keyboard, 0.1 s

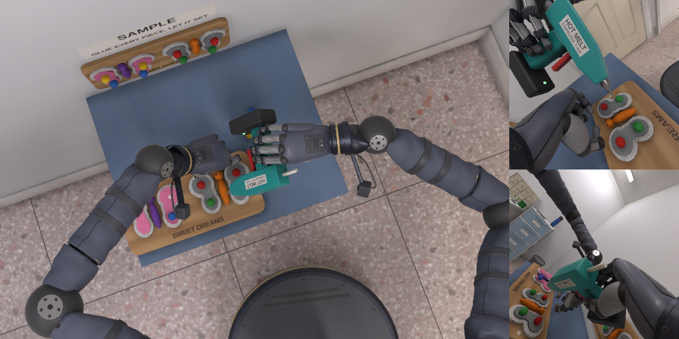R 15 1188 203, -73 68 7, -68 -69 -24, 22, tips 16 27 125, 22 64 125, 4 63 125, -12 62 122, -28 60 109. L -89 1321 194, 0 100 0, -94 0 -34, 14, tips 17 -27 106, 18 -67 108, 6 -44 74, -10 -40 66, -21 -39 60. Base. Camera 2164, 0 99 14, 100 0 0

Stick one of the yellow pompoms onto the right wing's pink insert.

R> d20 r6 s2 x15 L> d21 w1
